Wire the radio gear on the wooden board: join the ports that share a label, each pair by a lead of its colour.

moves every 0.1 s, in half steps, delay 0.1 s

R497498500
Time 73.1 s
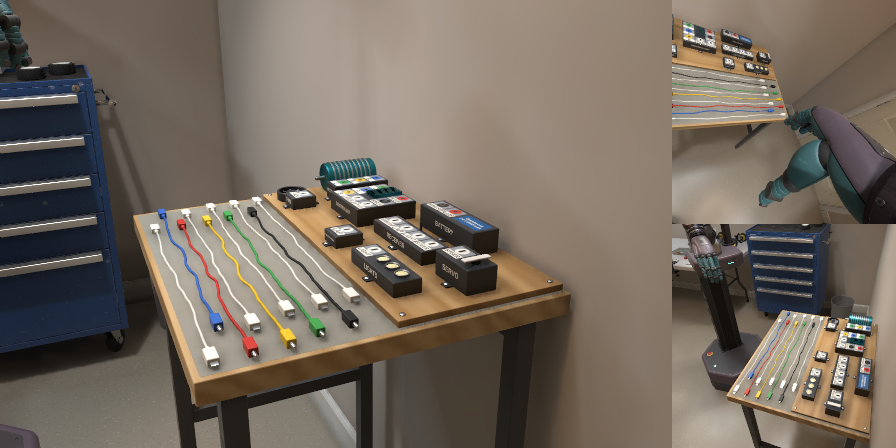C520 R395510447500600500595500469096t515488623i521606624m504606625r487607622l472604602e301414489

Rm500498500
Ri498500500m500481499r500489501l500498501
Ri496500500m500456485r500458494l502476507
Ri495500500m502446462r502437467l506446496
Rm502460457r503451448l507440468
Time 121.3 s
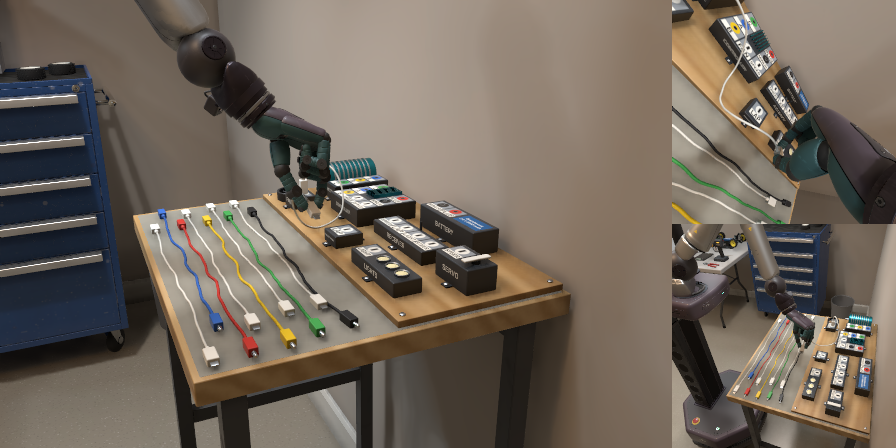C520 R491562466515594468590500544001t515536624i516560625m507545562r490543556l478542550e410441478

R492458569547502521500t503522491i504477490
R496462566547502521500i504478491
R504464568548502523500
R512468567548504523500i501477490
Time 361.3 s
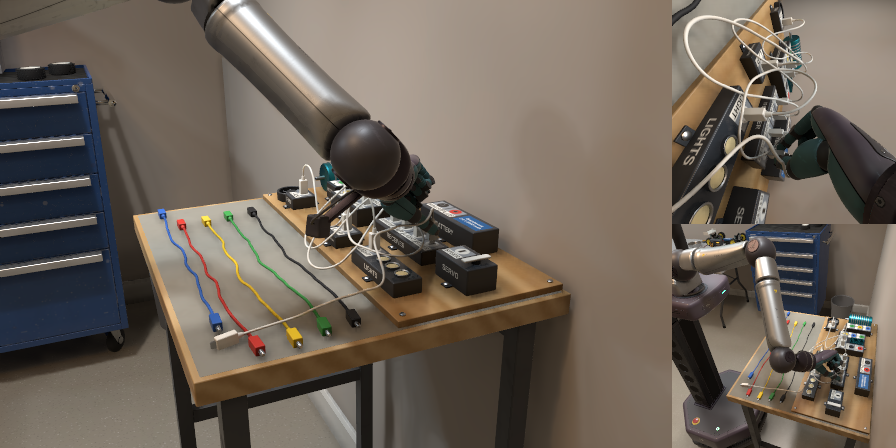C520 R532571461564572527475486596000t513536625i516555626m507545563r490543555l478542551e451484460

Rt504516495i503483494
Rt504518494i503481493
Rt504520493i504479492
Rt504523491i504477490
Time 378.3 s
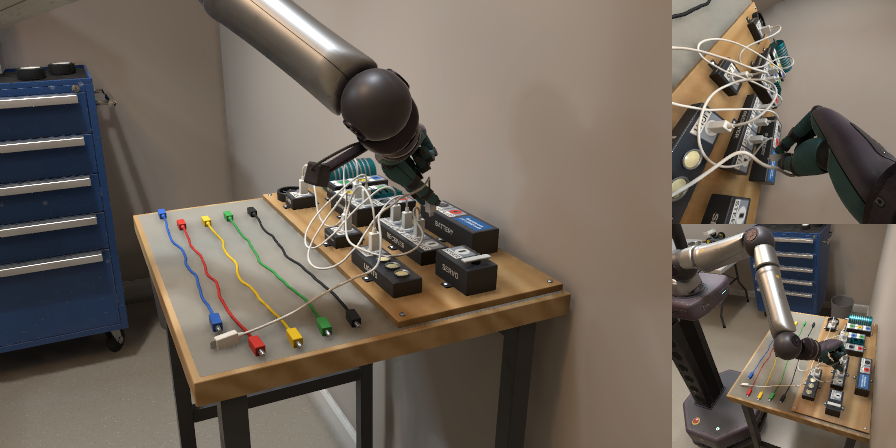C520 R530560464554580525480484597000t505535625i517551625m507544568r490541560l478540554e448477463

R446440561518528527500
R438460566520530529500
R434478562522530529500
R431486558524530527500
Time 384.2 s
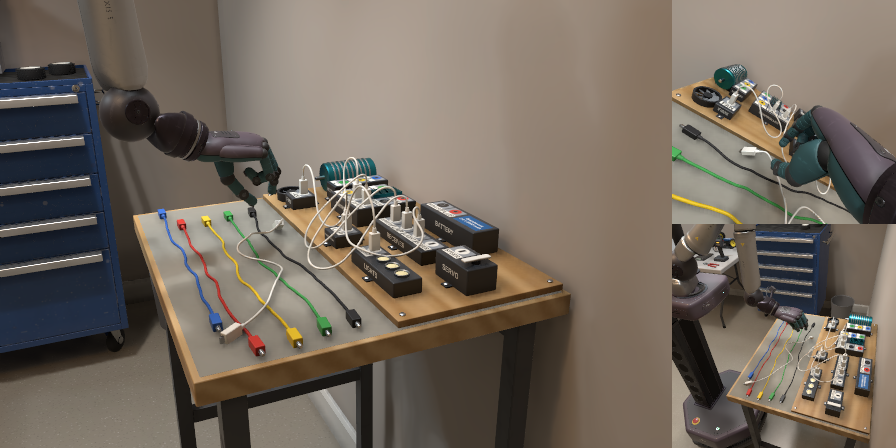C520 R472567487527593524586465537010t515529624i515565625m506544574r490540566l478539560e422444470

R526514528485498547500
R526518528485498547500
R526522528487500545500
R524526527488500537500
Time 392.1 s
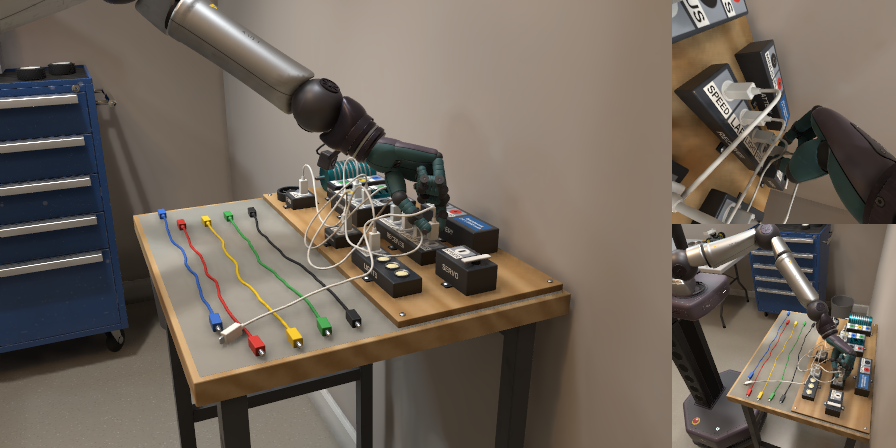C520 R534572462528573438592497538001t515536623i516559625m507545563r490543556l478542551e423484496

hold
hold
hold
hold
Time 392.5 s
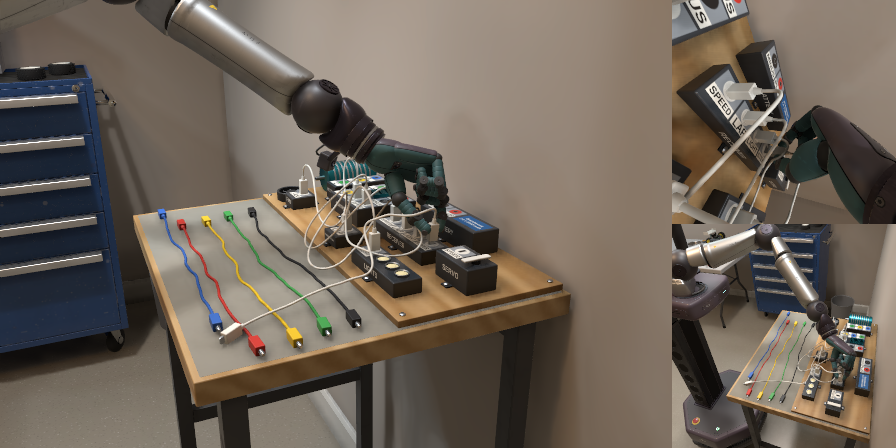C520 R534572462528573438592496538001t515536623i516559625m507545563r490543556l478542551e423484496

hold
hold
hold
hold
hold
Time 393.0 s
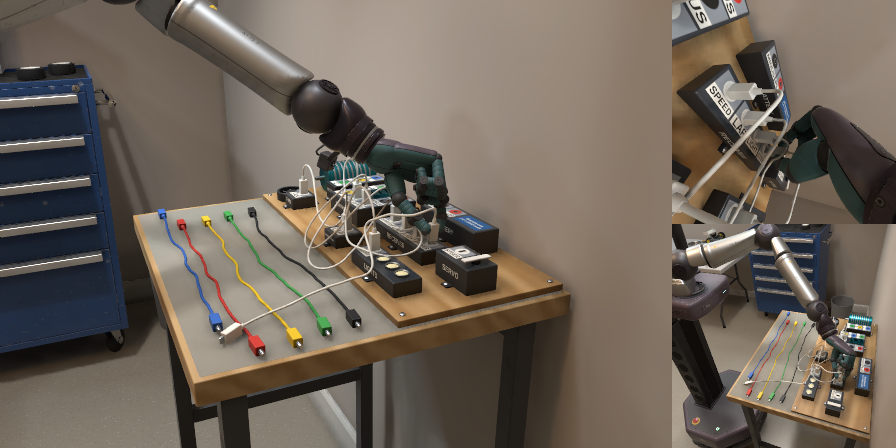C520 R534572462528573438592496538001t515536623i516559625m507545563r490543556l478542551e423484496

hold
hold
hold
hold
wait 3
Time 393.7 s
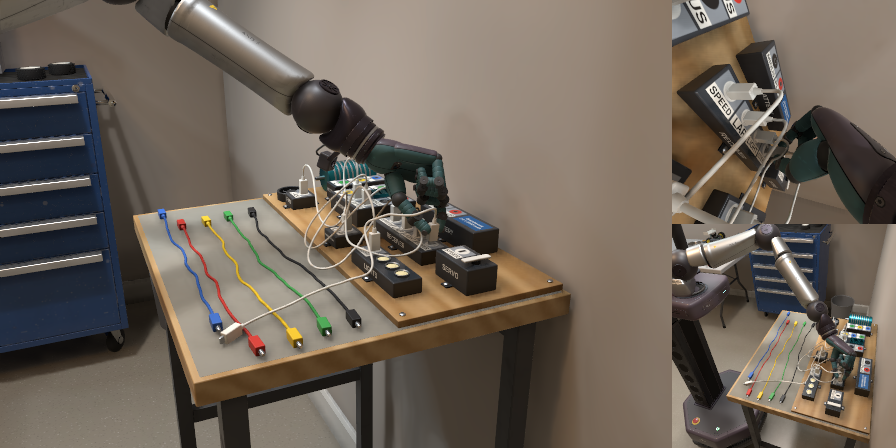C520 R534572462528573438592496538001t515536623i516559625m507545563r490543556l478542551e423484496

hold
hold
hold
hold
hold
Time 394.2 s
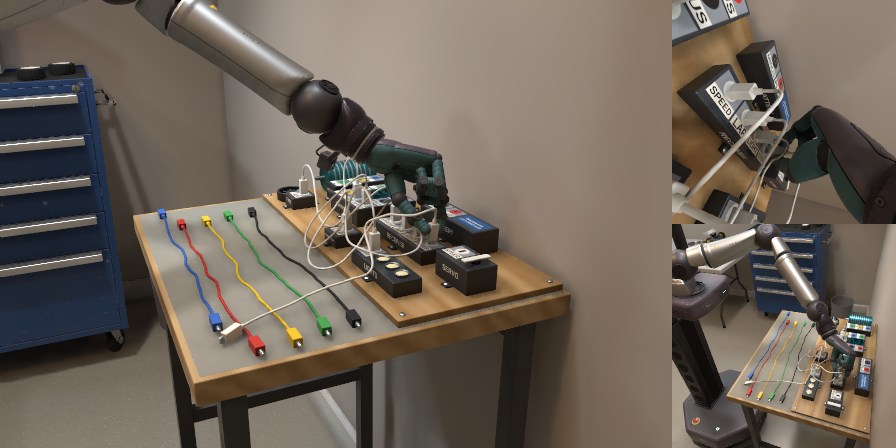C520 R534572462528573438592496538001t515536623i516559625m507545563r490543556l478542551e423484496

hold
hold
hold
hold
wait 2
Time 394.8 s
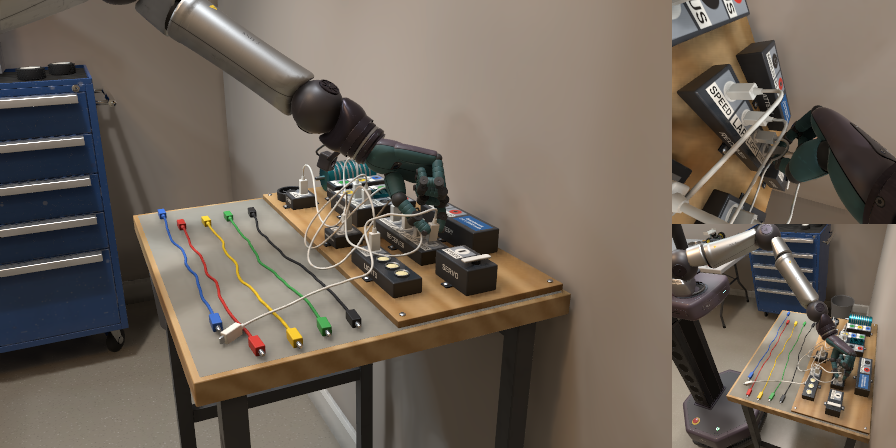C520 R534572462528573438592496538001t515536623i516559625m507545563r490543556l478542551e423484496

hold
hold
hold
hold
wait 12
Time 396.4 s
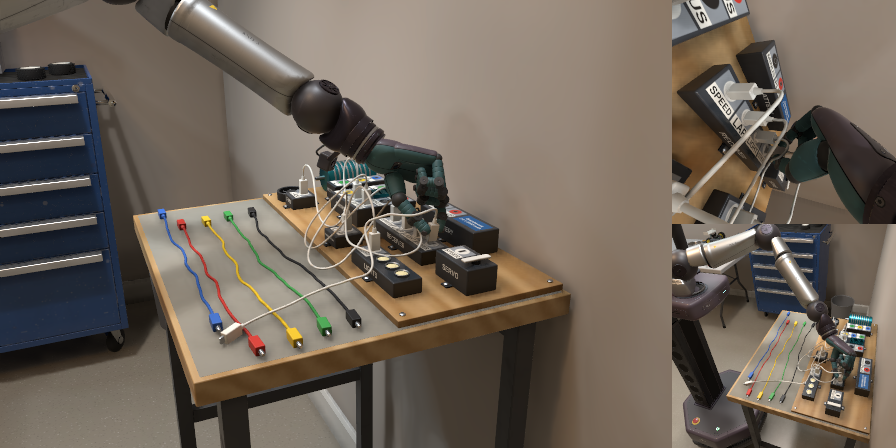C520 R534572462528573438592496538001t516536623i516559625m507545563r490543556l478542551e423484496

hold
hold
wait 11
R500496498
R500496496500498498500
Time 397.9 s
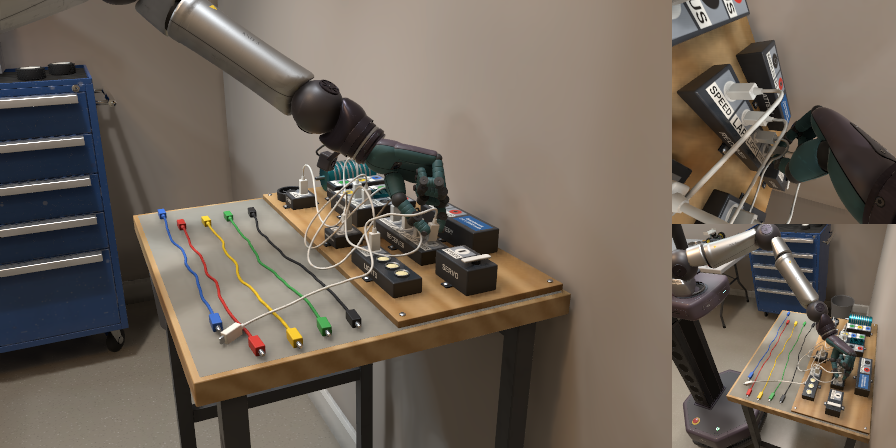C520 R534572462528573438592496538001t516536623i516559625m507545563r490543556l478542551e423484496

R498496496500492492500
R496498496497486488500
R496498498497486488500
hold
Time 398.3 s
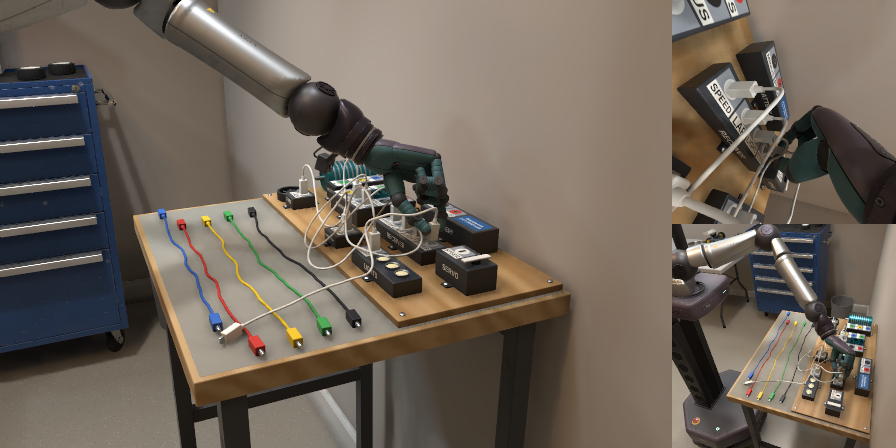C520 R534572462532572439591494541001t516536623i516559625m507545563r490543556l478542551e421486497

hold
hold
hold
hold
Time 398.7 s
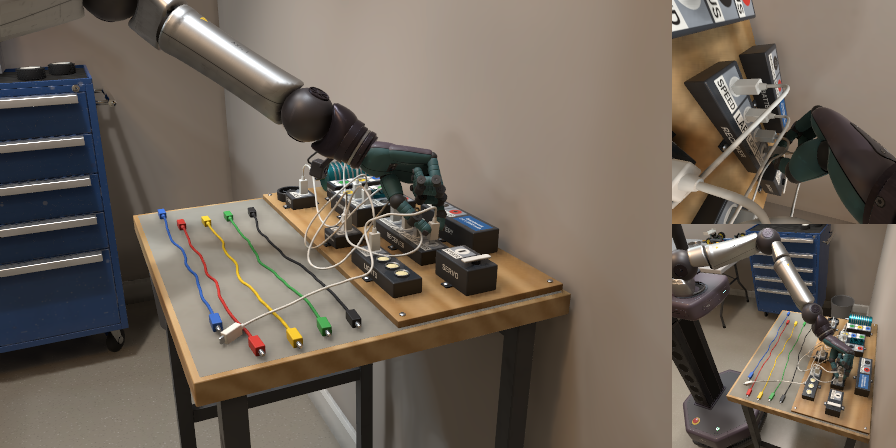C520 R534572462537571440589491545001t516536623i516559625m507545563r490543556l478542551e419490499

hold
hold
hold
hold
hold
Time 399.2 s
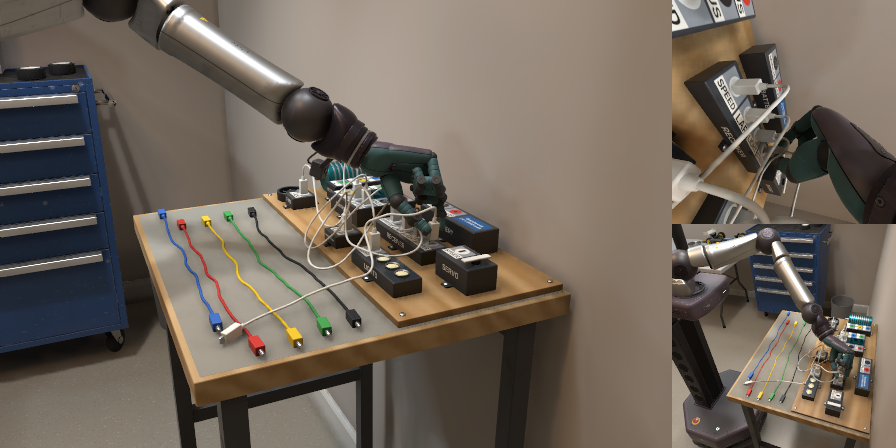C520 R534572462537571440589491545001t517536623i516559625m507545563r490543556l478542551e418490499

hold
hold
hold
R500500498500504500500
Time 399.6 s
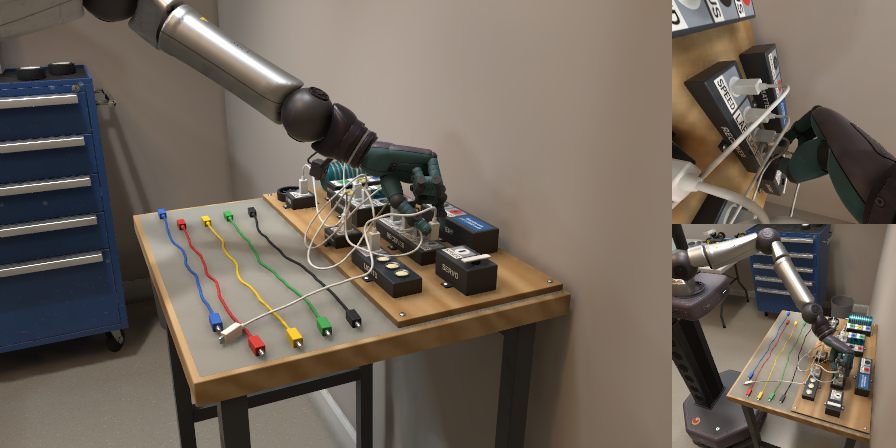C520 R534571462537571440589491545001t517536623i516559625m507545563r490543556l478542551e419490499

R500500498500510500500
hold
R500502498
R500504498
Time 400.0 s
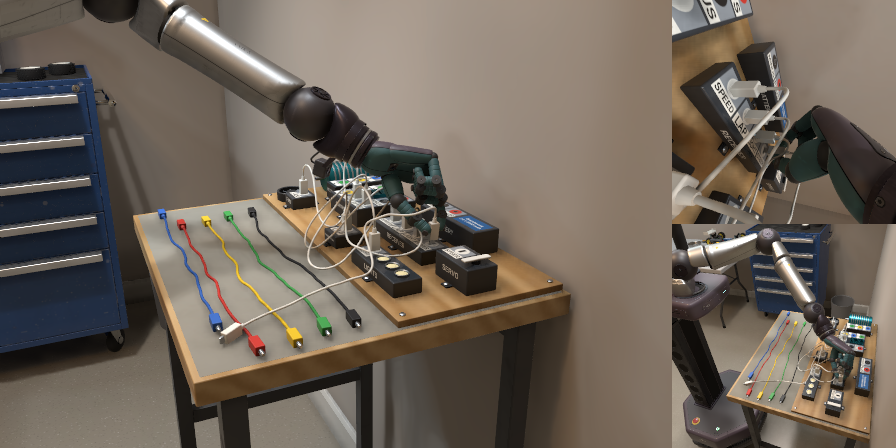C520 R534572462535571438591491541001t517536623i516559625m507545563r490543556l478542551e419490499

hold
R500504498
hold
hold
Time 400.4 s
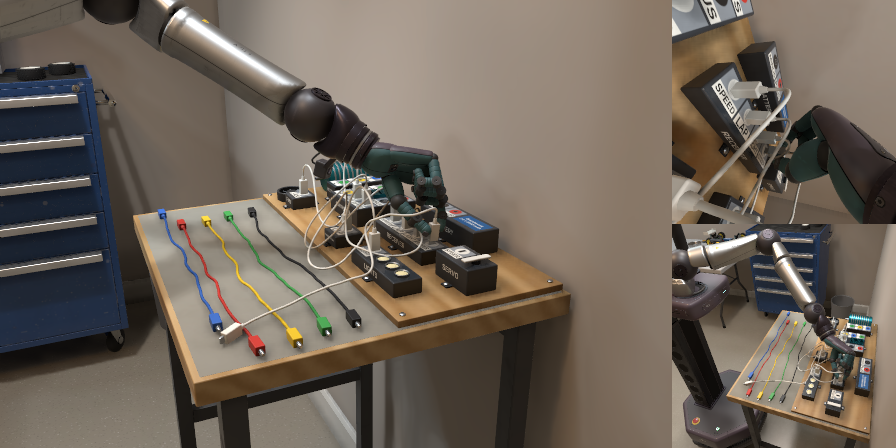C520 R534572463534570438591491541001t516536623i516559625m507545563r490543556l478542551e419491500

hold
hold
hold
hold
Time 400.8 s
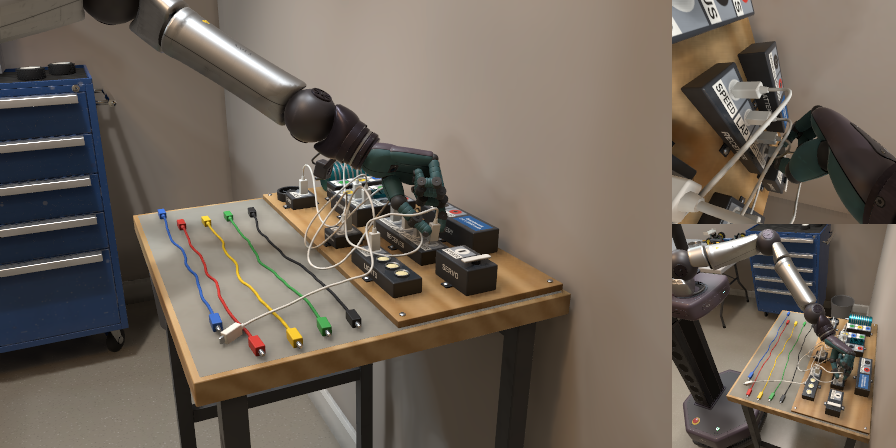C520 R534572463534570438591491541001t516536623i516559625m507545563r490543556l478542551e419491499

hold
hold
hold
hold
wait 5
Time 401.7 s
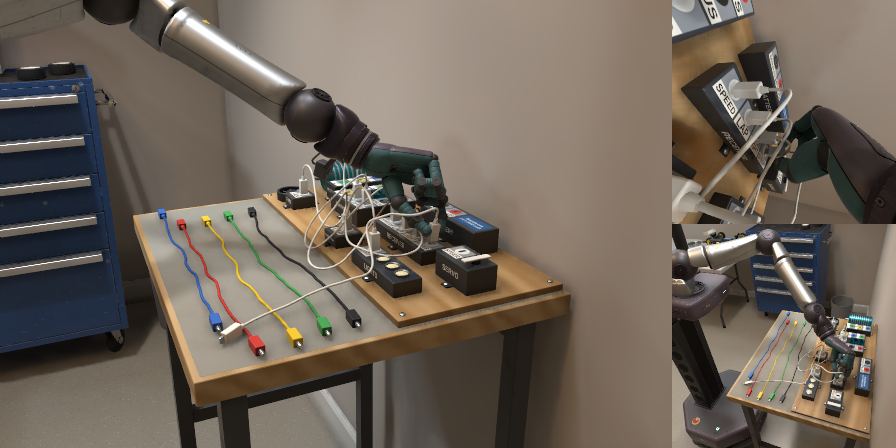C520 R534572463534570438591491541001t516536623i516559625m507545563r490543556l478542551e419491500

hold
hold
hold
hold
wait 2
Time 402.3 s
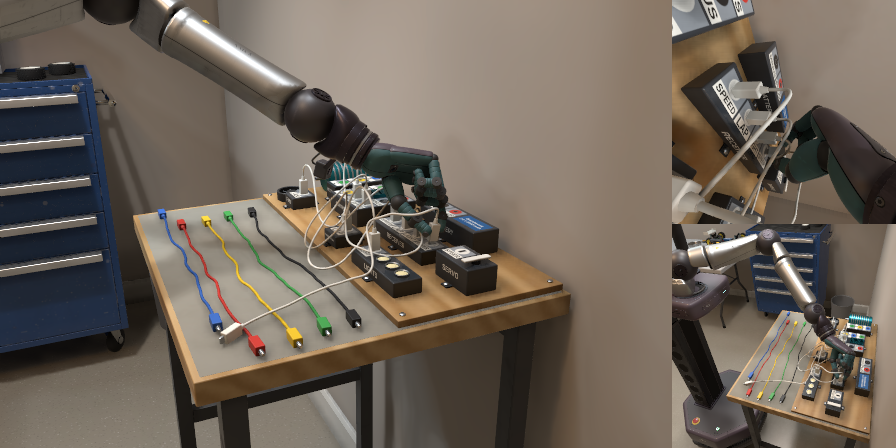C520 R534572463534570438591491541001t516536623i516559625m507545563r490543556l478542551e419491500

hold
hold
hold
hold
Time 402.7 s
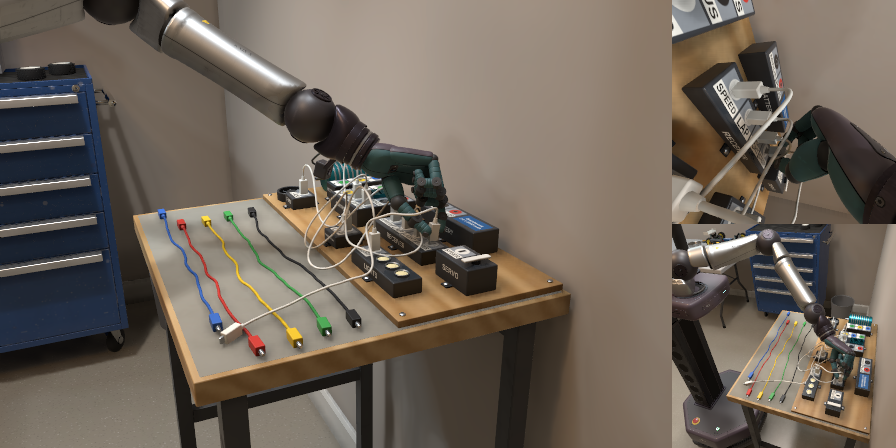C520 R534572462534571438591492541001t516536623i516559625m507545563r490543556l478542551e419491499

hold
hold
hold
R498498496502498498500
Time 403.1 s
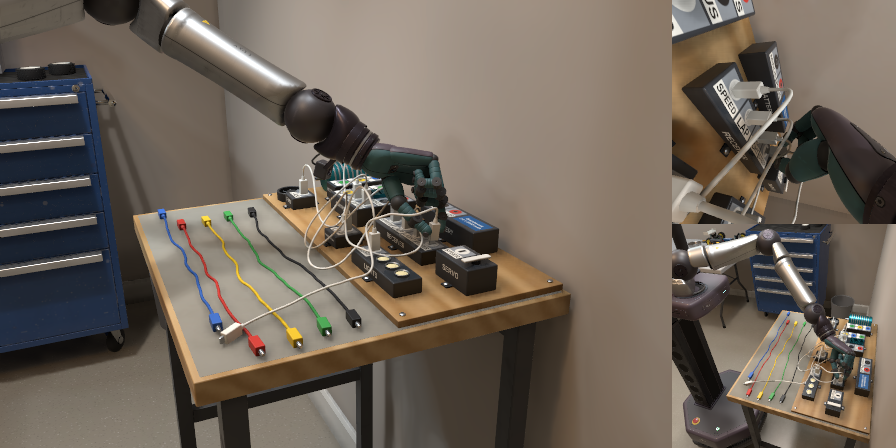C520 R534572463534570438591491541001t516536623i516559625m507545563r490543556l478542551e419491500

R498496496504496494500
R496496496504496492500
R498498496504498492500
hold
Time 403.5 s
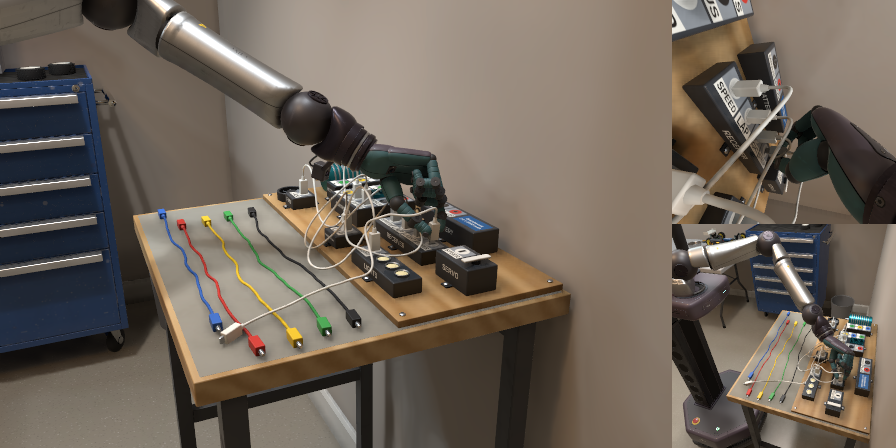C520 R534572462537570440590488542001t516536623i516559625m507545563r490543556l478542551e417493501

R500502498
hold
R498502498
R498502498
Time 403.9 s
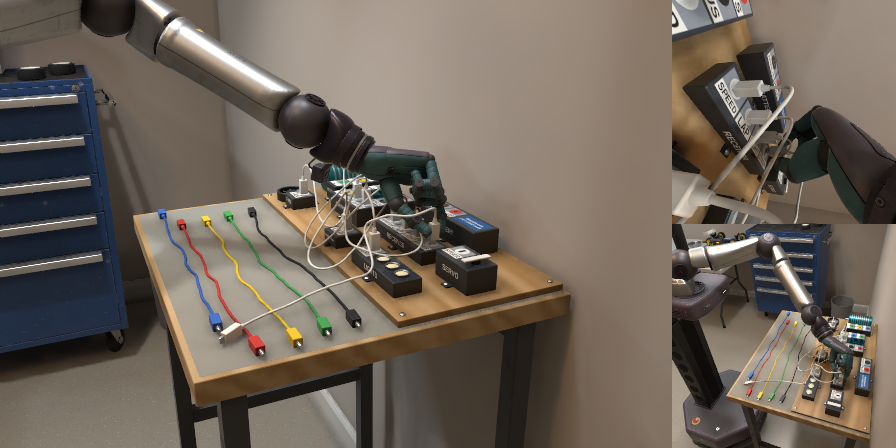C520 R534572462539570440590486542001t516536623i516559625m507545563r490543556l478542551e416495501

hold
Rt502520492i504478491
hold
hold
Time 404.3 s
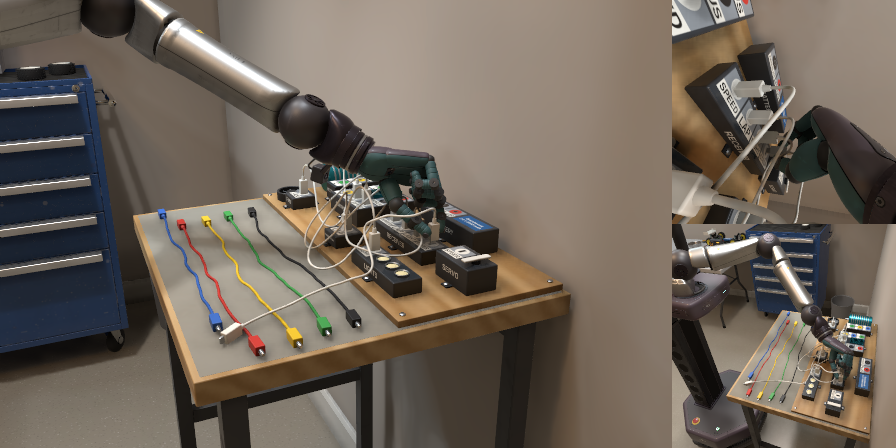C520 R534573462539570440590486542001t515536623i516559625m507545563r490543556l478542551e416495502

hold
hold
hold
R500498496
R500496496
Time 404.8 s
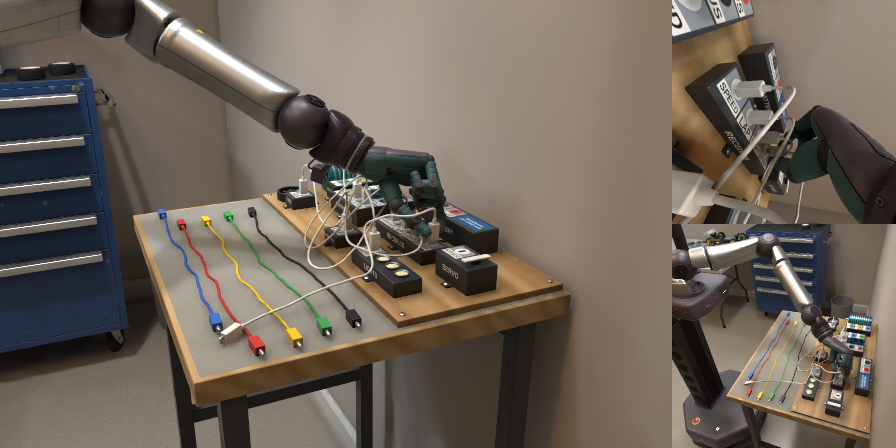C520 R534573463539570440590486542001t515536623i516559625m507545563r490543556l478542551e416495502

hold
R498498498
R498500498
R498502498
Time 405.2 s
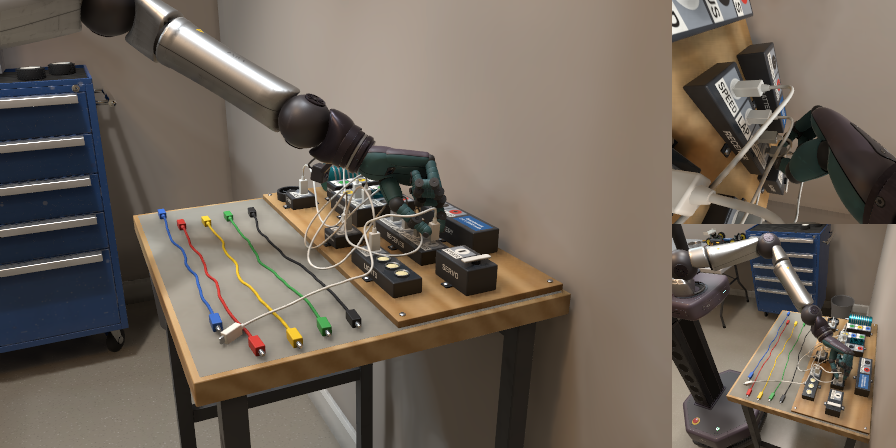C520 R534572462539570440590486542001t515536623i516559625m507545563r490543556l478542551e416495502

hold
R498504496
hold
hold
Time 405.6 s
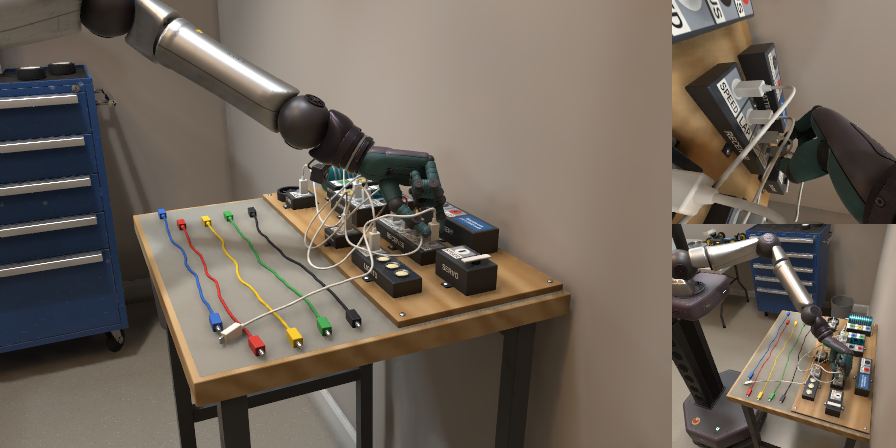C520 R534573462539570440590486542001t515536623i516559625m507545563r490543556l478542551e416495502

hold
R500500498
hold
R500502498t504524490i505474488
R498502498t504525490
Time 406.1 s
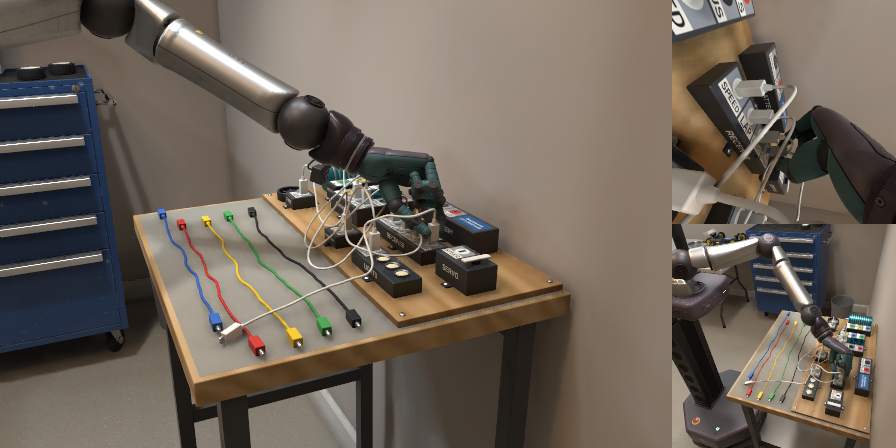C520 R534573462539570440590486542001t515536623i516559625m507545563r490543556l478542551e416496502

R496504500
R496506500t504525489i505473487
R496508498t504525489
R496510498
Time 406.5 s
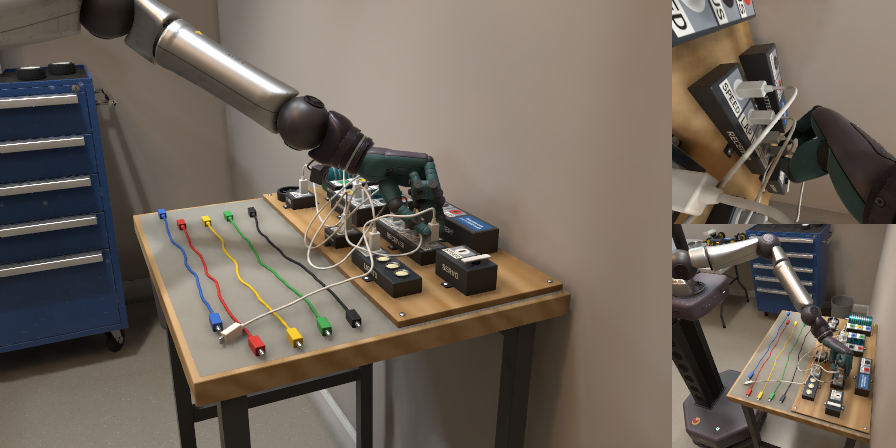C520 R534573463539570440590486542000t514537623i516559625m507545563r490543556l478542551e416496502

R496512496500500500500
hold
R496510496
hold
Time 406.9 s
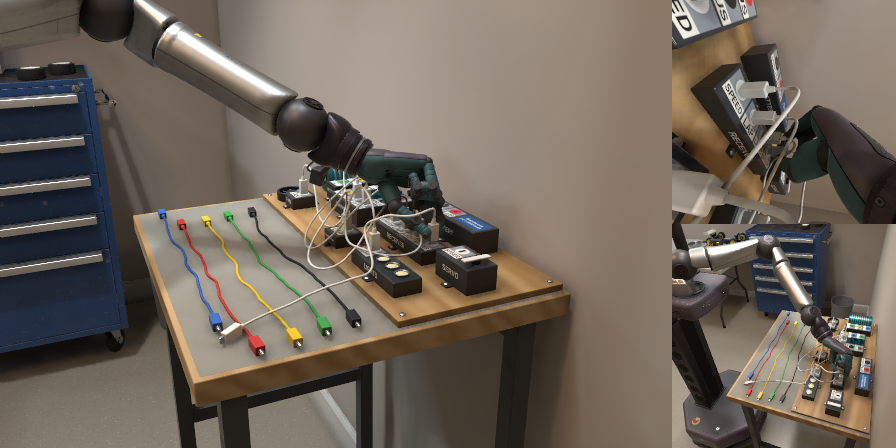C520 R534574463539570440590486542000t512537623i517559625m507545563r490543556l478542551e415497502

hold
hold
hold
hold
